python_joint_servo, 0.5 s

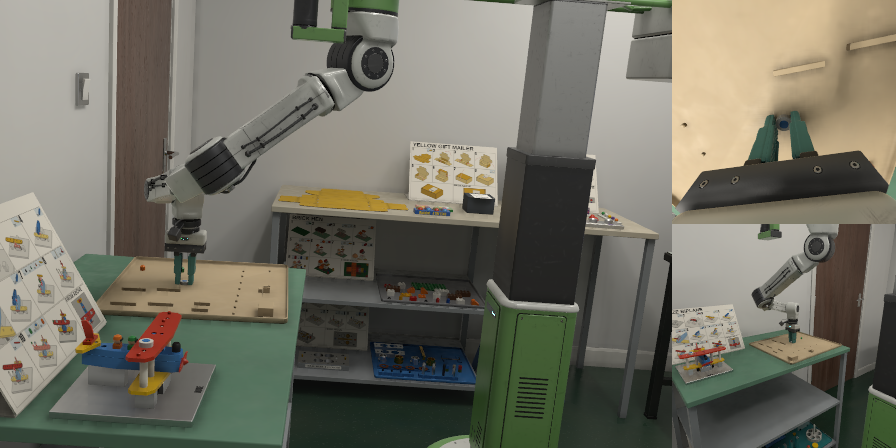R joints -30 54 103 84 -54 -76 23, 716 -182 18, 0 0 -100, 100 6 0, 21. Torso joints 607. Base. Camera 383 1546 528, -2 -98 -20, -100 0 7
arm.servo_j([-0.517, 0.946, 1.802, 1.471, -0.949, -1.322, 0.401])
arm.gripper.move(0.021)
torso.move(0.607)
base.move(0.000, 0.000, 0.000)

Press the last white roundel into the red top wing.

arm.servo_j([-0.670, 1.042, 1.830, 1.677, -1.007, -1.400, 0.383])
arm.gripper.move(0.000)
